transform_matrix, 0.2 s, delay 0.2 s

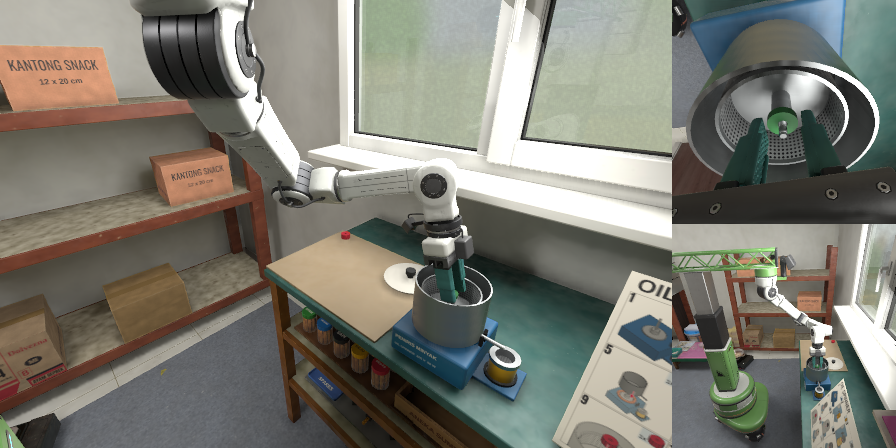R 631 -264 158, 0 -28 -96, 100 -2 0, 35. Base. Camera 91 -445 562, 66 61 -43, 67 -74 -2
matrix: 0.020 1.000 -0.002 0.631 0.961 -0.020 -0.275 -0.264 -0.275 0.004 -0.961 0.158; gripper: 0.035
base: 0.000 0.000 0.000

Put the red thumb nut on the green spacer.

matrix: 0.021 1.000 0.000 0.631 0.962 -0.020 -0.274 -0.264 -0.274 0.006 -0.962 0.168; gripper: 0.039
